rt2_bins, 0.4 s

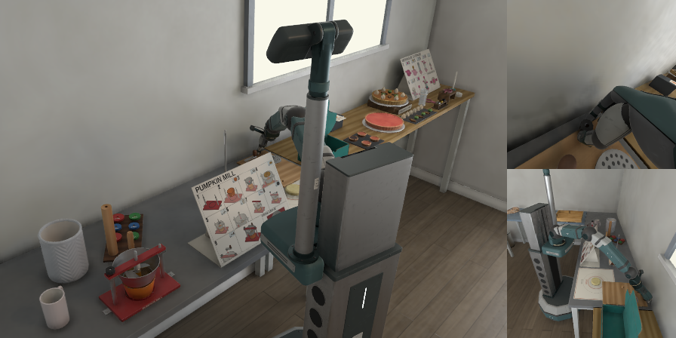R 813 -234 24, 26 26 -93, 70 -71 0, 13, tips 15 26 125, 15 63 126, 6 44 74. Base. Camera -878 866 1039, 74 -47 -48, -53 -85 2

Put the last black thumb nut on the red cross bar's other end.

0 128 128 131 128 128 128 255 129 136 126 129 122 126 128 128 126 128 128 128
